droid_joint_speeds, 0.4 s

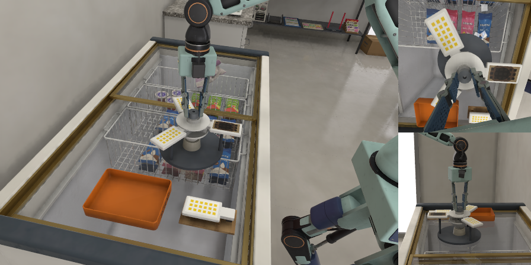R joints 32 39 33 82 -22 66 -104, 584 -100 155, 0 0 -100, -95 -32 0, 30. Torso joints 337. Base. Camera 463 568 605, 12 -78 -62, -98 -19 6

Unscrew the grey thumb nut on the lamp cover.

[0.25, 0.12, 0.42, 0.00, -0.30, 0.08, -1.84, 0.85, 0.000, 0.000, 0.000, 0.000]
